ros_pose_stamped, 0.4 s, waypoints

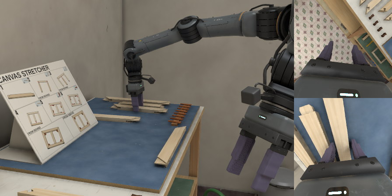R 304 -768 28, -7 8 -99, 73 69 0, 52. L 579 210 179, 42 -4 -91, -10 -100 0, 60. Base. Camera 1006 610 460, -46 -85 -24, -88 48 1
right_pose: {position: {x: 0.3042, y: -0.7678, z: 0.0281}, orientation: {x: -0.395, y: -0.917, z: -0.021, w: 0.050}}
right_gripper: {position: 0.0520}
left_pose: {position: {x: 0.5790, y: 0.2100, z: 0.1792}, orientation: {x: 0.975, y: -0.047, z: 0.216, w: 0.012}}
left_gripper: {position: 0.0598}
base: {forward: 0.0000, left: 0.0000, turn_left: 0.000}

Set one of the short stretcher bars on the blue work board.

right_pose: {position: {x: 0.3043, y: -0.7677, z: 0.0281}, orientation: {x: -0.395, y: -0.917, z: -0.020, w: 0.049}}
right_gripper: {position: 0.0148}
left_pose: {position: {x: 0.5791, y: 0.2099, z: 0.1789}, orientation: {x: 0.975, y: -0.047, z: 0.216, w: 0.012}}
base: {forward: 0.0001, left: 0.0000, turn_left: 0.000}
